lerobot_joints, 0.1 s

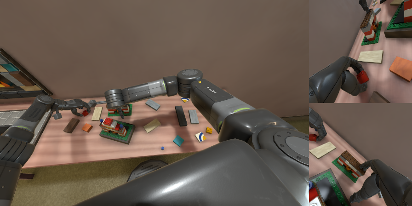R joints 70 11 -93 94 -142 87 -84, 457 33 112, -9 2 -100, 98 -16 -9, 89, tips 15 -5 125, 24 100 126, 6 100 125, -10 40 66, -21 39 59. L joints 58 28 -61 30 104 -62 -83, 585 288 17, 0 0 -100, -42 91 -1, 34, tips 14 -21 124, 24 -70 125, 6 -69 126, -10 -41 62, -21 -40 56. Torso joints 381. Base. Head -20 54. Camera 62 -23 663, 55 -20 -81, -34 -94 0
{"right_j1.pos": 70.3, "right_j2.pos": 11.2, "right_j3.pos": -92.8, "right_j4.pos": 93.7, "right_j5.pos": -141.7, "right_j6.pos": 86.8, "right_j7.pos": -84.3, "right_grip.pos": 93, "right_thumb_x.pos": 15.1, "right_thumb_y.pos": -4.7, "right_thumb_z.pos": 124.9, "right_index_x.pos": 23.8, "right_index_y.pos": 99.7, "right_index_z.pos": 126.0, "right_middle_x.pos": 6.3, "right_middle_y.pos": 99.6, "right_middle_z.pos": 125.1, "right_ring_x.pos": -9.5, "right_ring_y.pos": 40.3, "right_ring_z.pos": 65.9, "right_little_x.pos": -21.0, "right_little_y.pos": 39.4, "right_little_z.pos": 59.4, "left_j1.pos": 58.1, "left_j2.pos": 28.3, "left_j3.pos": -60.6, "left_j4.pos": 30.1, "left_j5.pos": 103.9, "left_j6.pos": -61.8, "left_j7.pos": -82.6, "left_grip.pos": 35, "left_thumb_x.pos": 14.5, "left_thumb_y.pos": -20.9, "left_thumb_z.pos": 124.3, "left_index_x.pos": 23.6, "left_index_y.pos": -70.1, "left_index_z.pos": 125.3, "left_middle_x.pos": 6.0, "left_middle_y.pos": -69.2, "left_middle_z.pos": 125.5, "left_ring_x.pos": -9.5, "left_ring_y.pos": -41.0, "left_ring_z.pos": 62.0, "left_little_x.pos": -21.3, "left_little_y.pos": -39.9, "left_little_z.pos": 56.2, "t1.pos": 380.9, "forward.pos": 0.0, "left.pos": 0.0, "turn_left.pos": 0.0, "pan.pos": -20.0, "tilt.pos": 54.0}

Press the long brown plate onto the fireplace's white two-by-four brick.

{"right_j1.pos": 68.3, "right_j2.pos": 11.0, "right_j3.pos": -93.1, "right_j4.pos": 92.3, "right_j5.pos": -143.4, "right_j6.pos": 85.7, "right_j7.pos": -84.5, "right_grip.pos": 95, "right_thumb_x.pos": 15.6, "right_thumb_y.pos": -6.6, "right_thumb_z.pos": 124.5, "right_index_x.pos": 23.8, "right_index_y.pos": 100.0, "right_index_z.pos": 125.8, "right_middle_x.pos": 6.2, "right_middle_y.pos": 99.3, "right_middle_z.pos": 125.2, "right_ring_x.pos": -10.1, "right_ring_y.pos": 40.3, "right_ring_z.pos": 66.4, "right_little_x.pos": -20.9, "right_little_y.pos": 39.5, "right_little_z.pos": 58.9, "left_j1.pos": 59.5, "left_j2.pos": 30.4, "left_j3.pos": -65.0, "left_j4.pos": 33.6, "left_j5.pos": 107.1, "left_j6.pos": -61.1, "left_j7.pos": -80.3, "left_grip.pos": 45, "left_thumb_x.pos": 14.5, "left_thumb_y.pos": -17.5, "left_thumb_z.pos": 124.3, "left_index_x.pos": 23.6, "left_index_y.pos": -75.7, "left_index_z.pos": 125.3, "left_middle_x.pos": 6.0, "left_middle_y.pos": -75.8, "left_middle_z.pos": 125.5, "left_ring_x.pos": -9.5, "left_ring_y.pos": -41.0, "left_ring_z.pos": 64.0, "left_little_x.pos": -21.3, "left_little_y.pos": -39.9, "left_little_z.pos": 57.7, "t1.pos": 380.2, "forward.pos": 0.0, "left.pos": -0.1, "turn_left.pos": 0.0, "pan.pos": -20.0, "tilt.pos": 54.0}
